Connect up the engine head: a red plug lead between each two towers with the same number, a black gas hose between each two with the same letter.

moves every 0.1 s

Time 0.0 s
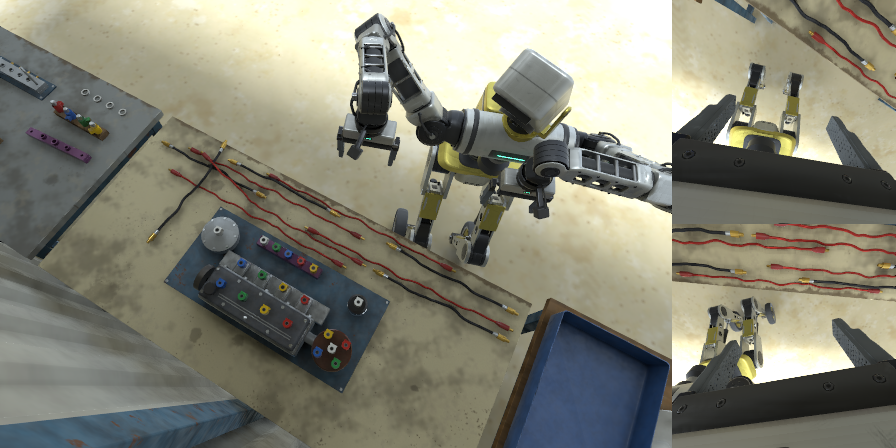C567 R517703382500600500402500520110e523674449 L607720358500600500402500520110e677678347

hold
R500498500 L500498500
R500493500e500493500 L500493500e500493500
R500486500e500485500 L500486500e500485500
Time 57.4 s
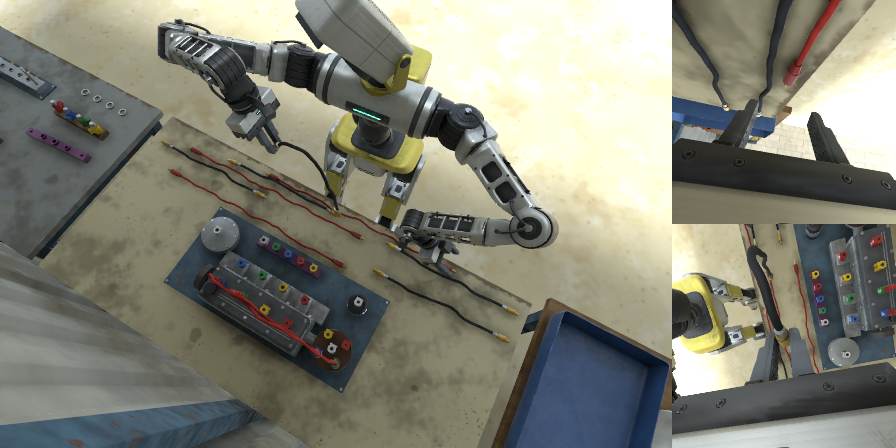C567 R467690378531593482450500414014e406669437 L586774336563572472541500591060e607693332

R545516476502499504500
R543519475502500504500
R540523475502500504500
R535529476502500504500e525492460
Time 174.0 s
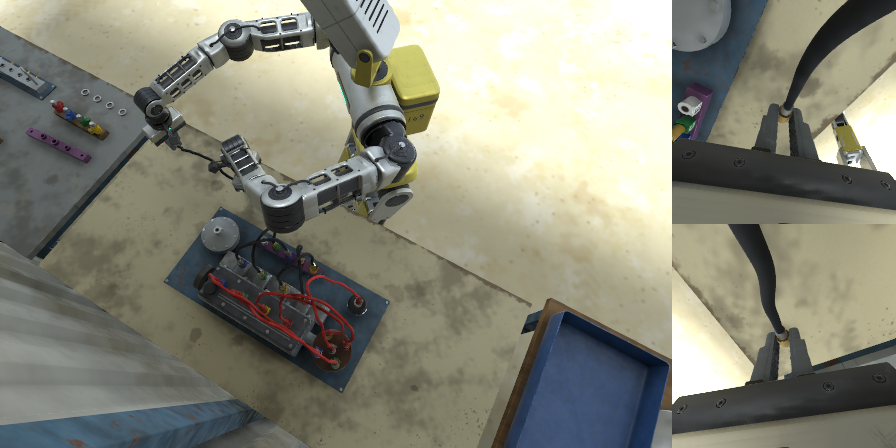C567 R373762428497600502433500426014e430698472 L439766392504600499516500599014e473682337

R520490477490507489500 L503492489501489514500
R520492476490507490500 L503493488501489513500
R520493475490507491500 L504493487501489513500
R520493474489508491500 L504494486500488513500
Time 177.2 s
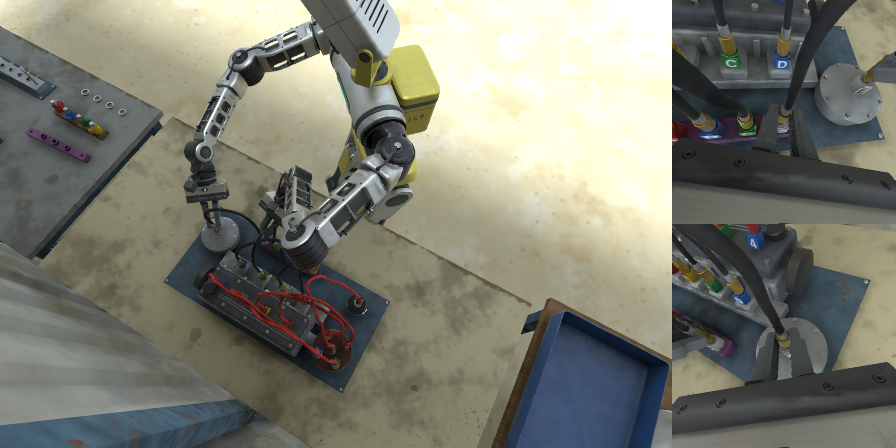C567 R411764360510566425401500487014e434717466 L445770354446565446429500571014e483697323

R500509501e502503498 L501507499e503506498
Le502504499
hold
hold
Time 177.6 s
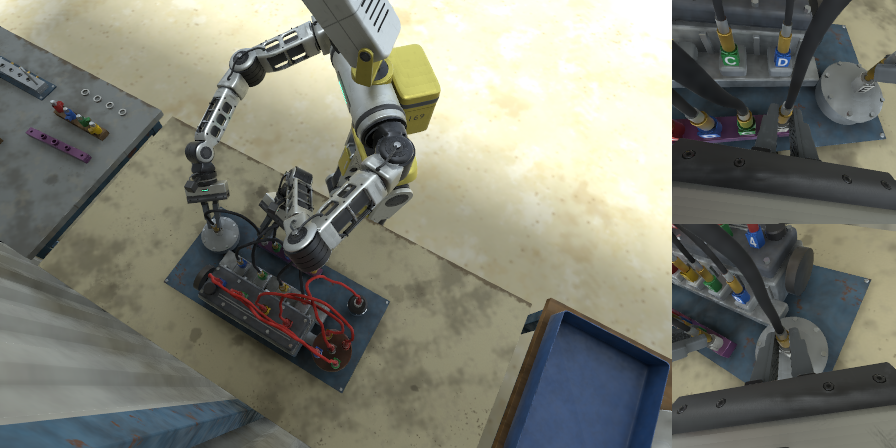C567 R411765360510565425401500487014e435717466 L445771354446565447429500571014e484699322

R500514501 L501509499
R500521501503500499500 L501514498501500497500
R499526502505500499500 L501518498
R500532502506500499500 L502522497502500495500
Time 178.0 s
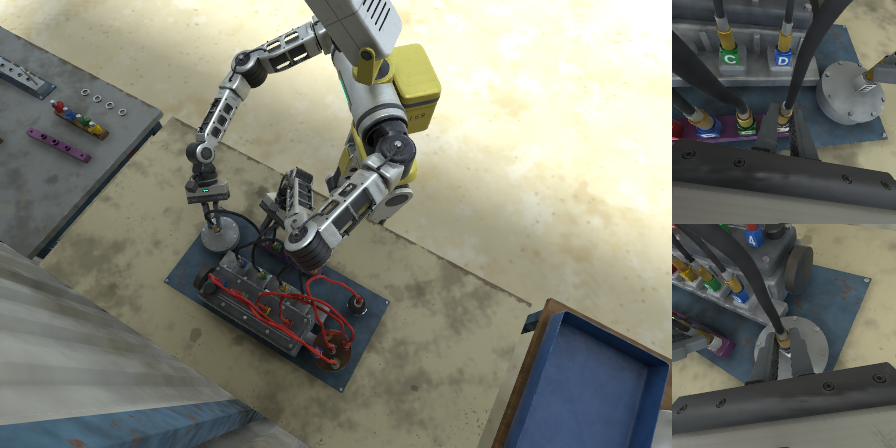C567 R411766360510565425401500487015e435719465 L445772354446564446429500571014e483701322

R500531503 L502520497e504509496
R499527503506500499500
hold
hold
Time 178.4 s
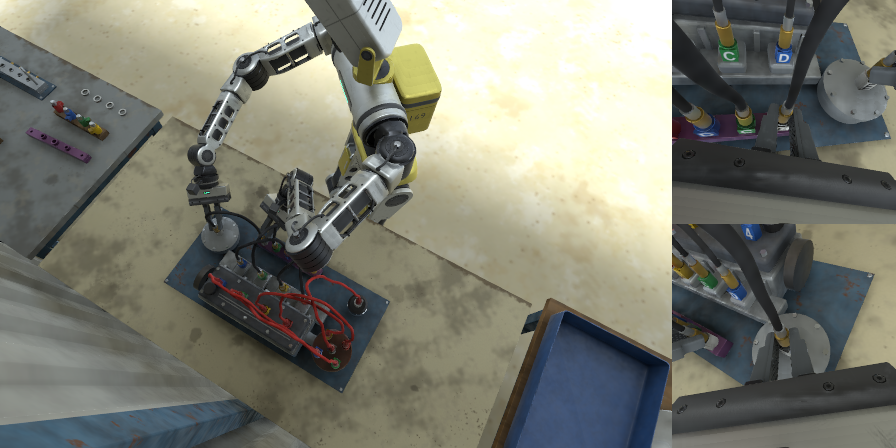C567 R411768360510565424401501487014e436720464 L445773354446564446429500571014e484702322

R500510502504500500500 L501507498502500497500
R500500500501499501500 L500500500501500499500
R500498500 L500498500
R500497500
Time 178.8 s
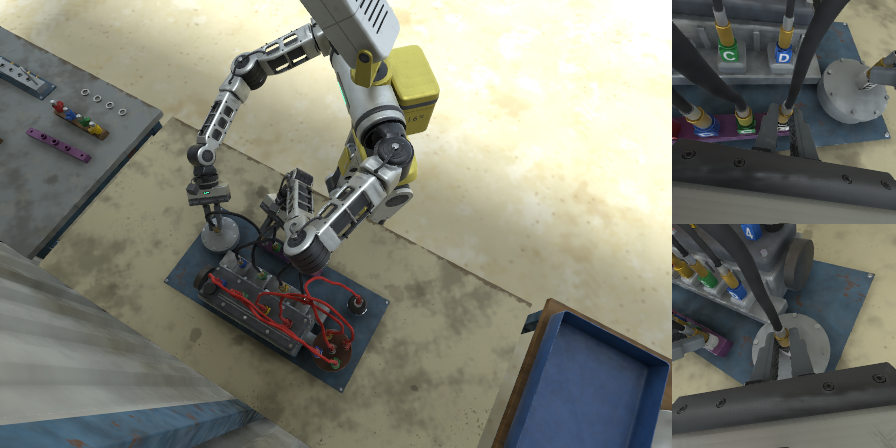C567 R411768360510565425401501487014e435720466 L445773354446565446429500571014e484702322

hold
hold
R500500500 L500500500
hold
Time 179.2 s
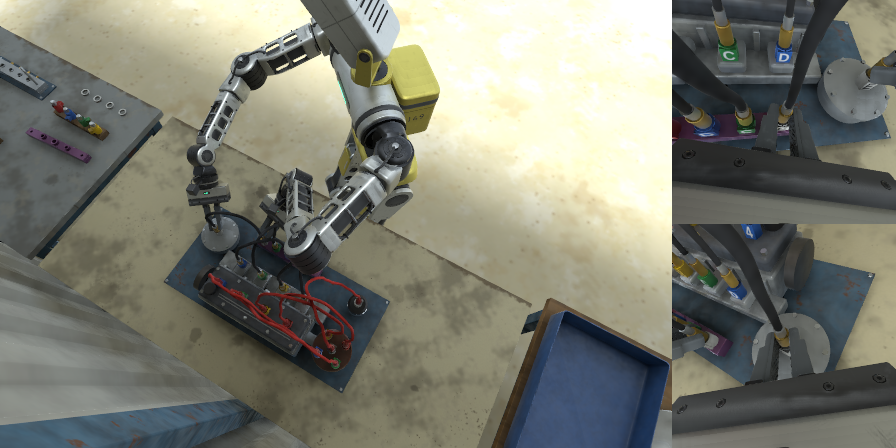C567 R411768360510566425401500486014e436720465 L445773354447565446429500571014e484702322

hold
hold
L500500500500500500500
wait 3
R500500500500500500510 L500500500500500500510
R500500500500500500508 L500500500500500500508
hold
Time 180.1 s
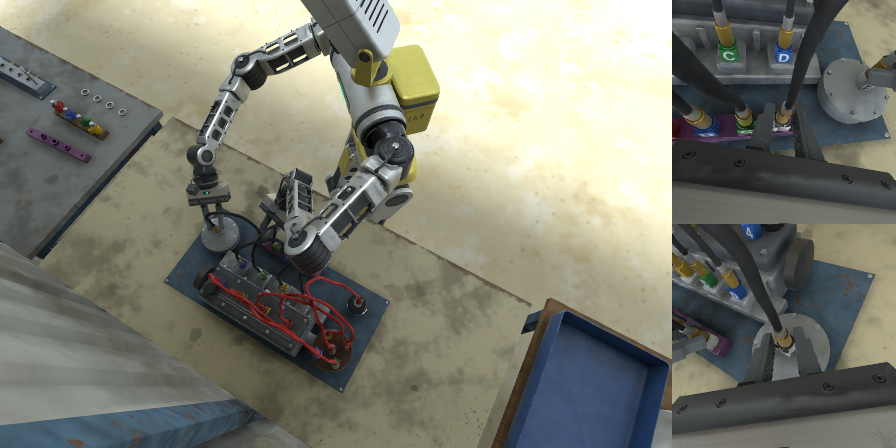C567 R411768360510565425401500486022e436720465 L445773354447565446429500571022e484702322

hold
R500499502 L501499501
R499492508 L505493506
R498485516 L510486513501499499500
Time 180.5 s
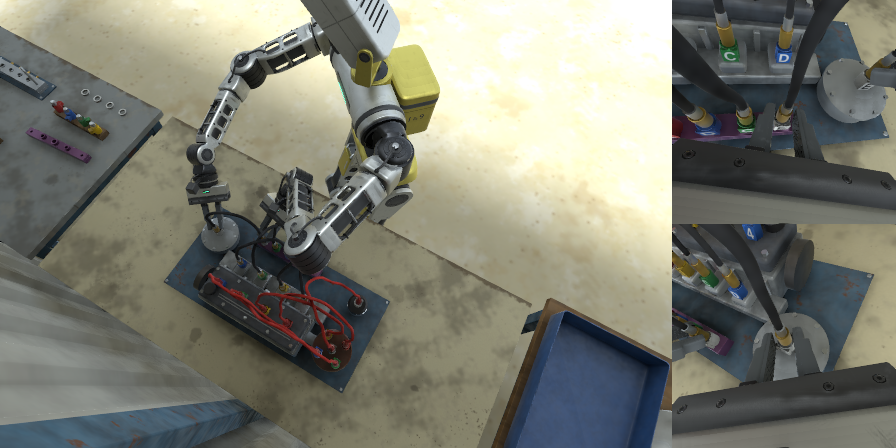C567 R411767361510566425401500486022e435719467 L445772355447565447429500571022e484702322

R497478525 L513481521503497497500
R496475529500500500538 L513480526506495494538
R496479527 L511484527509494491500
R497485522 L509488525512495489500e495492505
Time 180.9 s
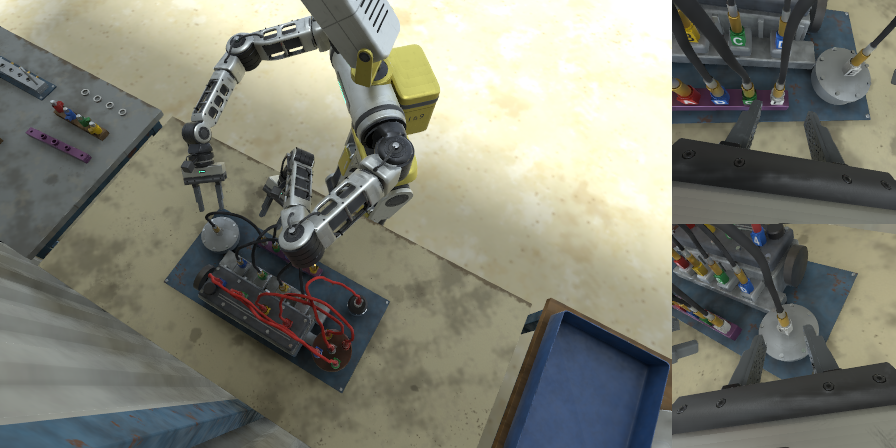C567 R409757372510566425401500487060e431714480 L451764366456574450425500566060e480701325

R498490517 L509492519513497488500
R499493514 L510493515514499489500
R499495513 L513494511514501489500
R498494513e499494513 L514493508513503488500
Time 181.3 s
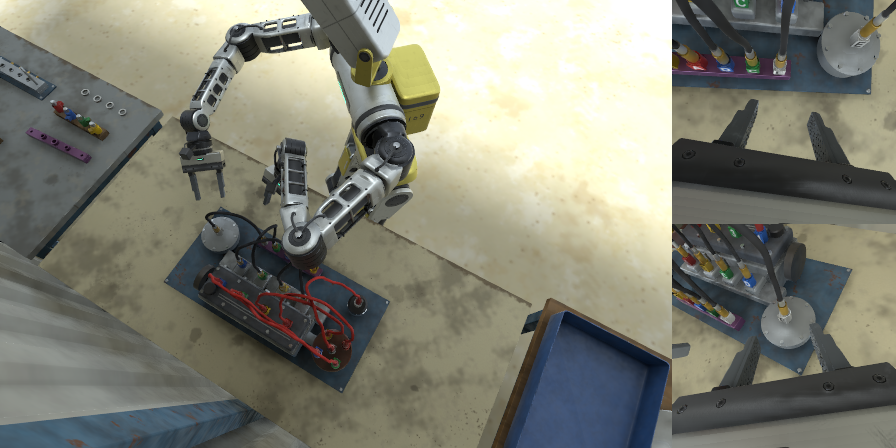C567 R408753379510566425401500487060e431713487 L455760373471589466424500564060e483698322

R498494513 L515492505513504488500
R498495513 L516491504513504489500
R499495511 L516491502512504490500
R499495510 L513493501509503491500
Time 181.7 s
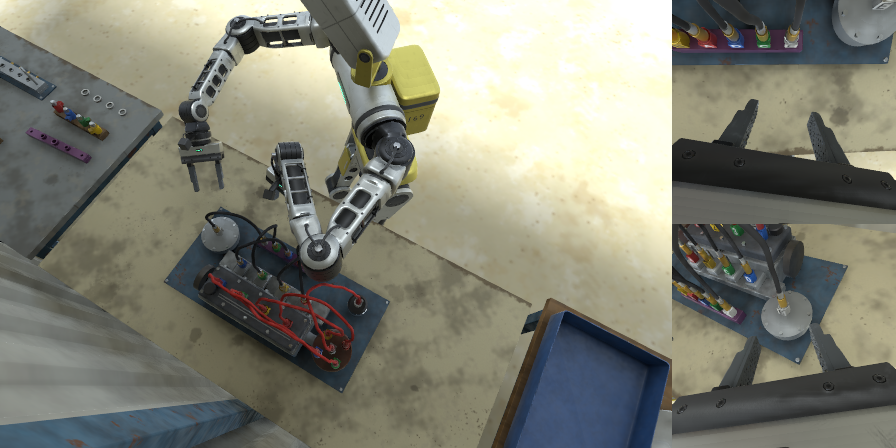C567 R408751385510566425401500487060e431711492 L462756375485598485428500569060e493696315

R499497508 L509496501507502493500
R499499505 L505498501504501495500
L502499500502501498500
hold
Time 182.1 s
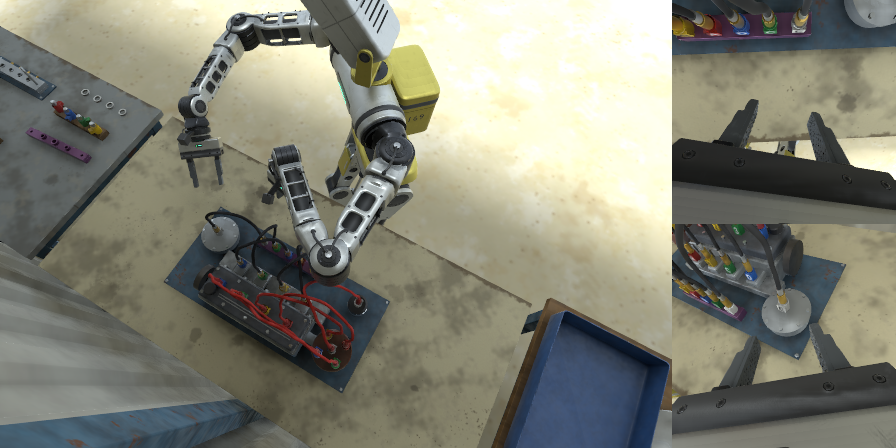C567 R407750387510566425401500486060e431711494 L465755375492599492429500571060e496696313

R500500500
hold
Le499495501
Le500486500
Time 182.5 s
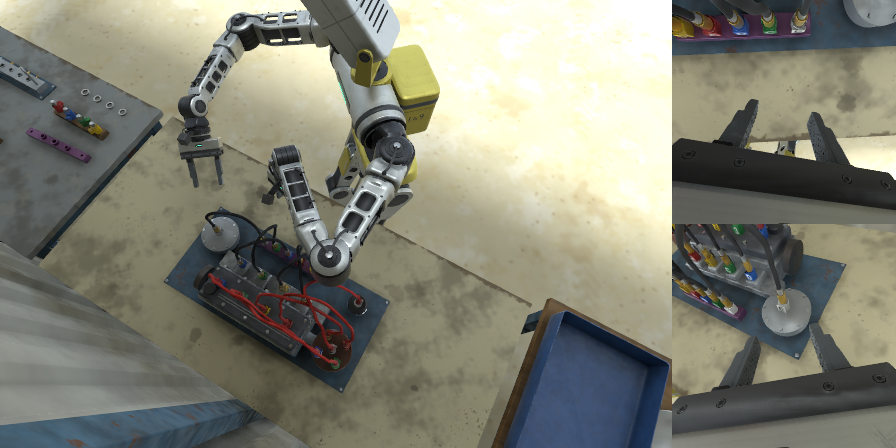C567 R407750387510566425401500487060e431710494 L465755375492599492429500571060e497695313

Le499478502
Le498473505
L500500500e498472506
Le499474506
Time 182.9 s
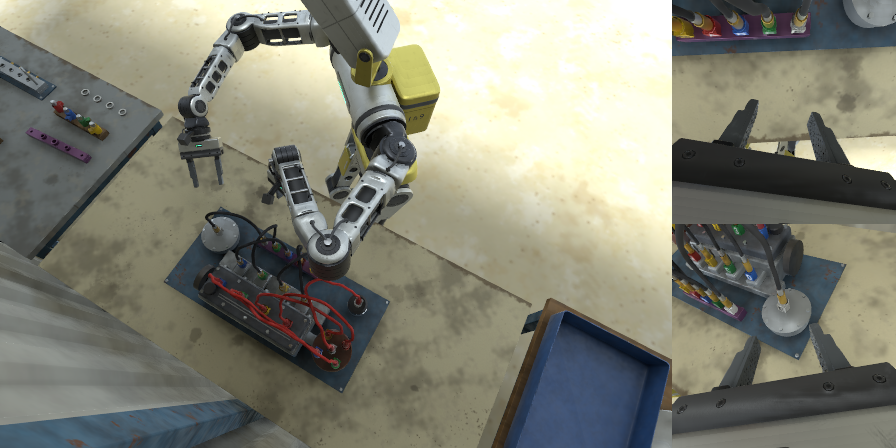C567 R407750387510566425401500486060e431710494 L465755375492599492429500571060e496685314

Le499473508
Le499472509
Le499473511
hold
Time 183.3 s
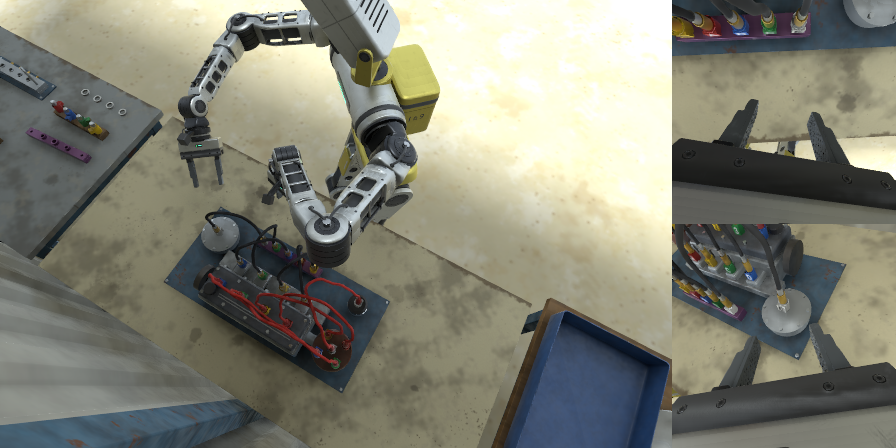C567 R407750387510566425401500486060e431710494 L465755375492599492429500571060e495673318

Le500492504
hold
hold
hold
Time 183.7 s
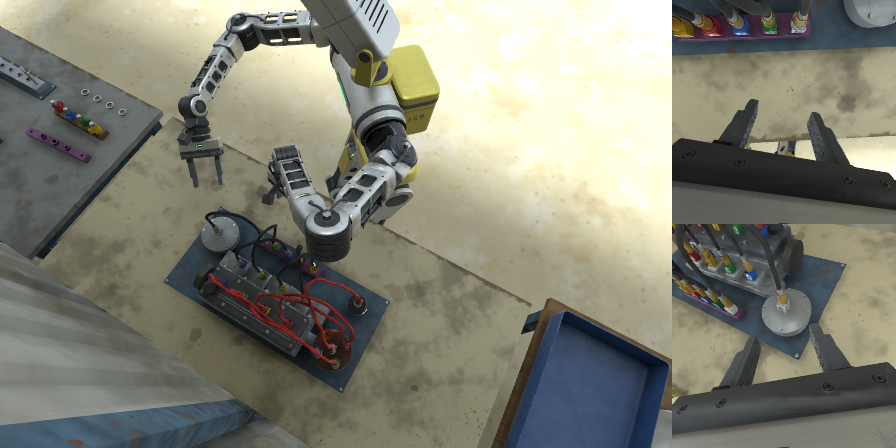C567 R407750387510566425401500486060e431710494 L465755375492599492429500571060e496671319

hold
hold
hold
hold
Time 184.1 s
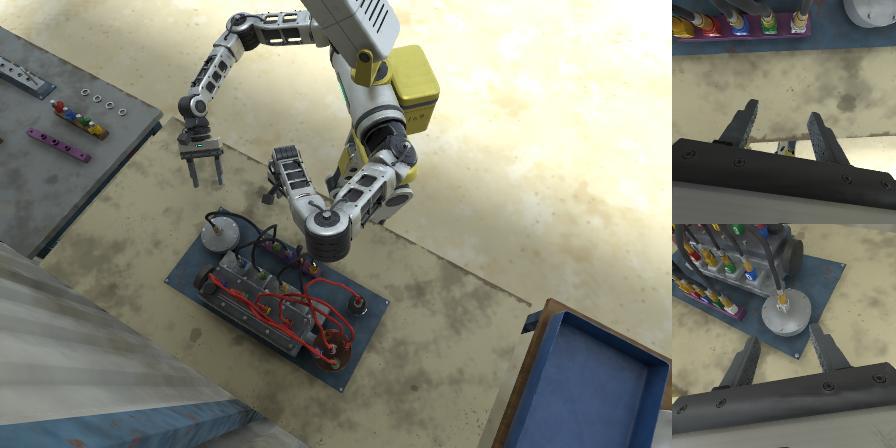C567 R407750387510566425401500486060e431710494 L465755375492599492429500571060e496671319

hold
hold
hold
hold
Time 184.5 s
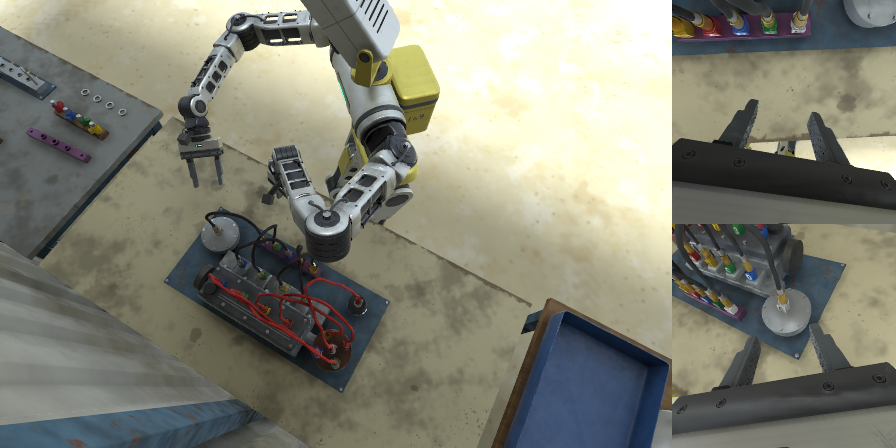C567 R407750387510566425401500487060e431710494 L465755375492599492429500571060e496671319

done
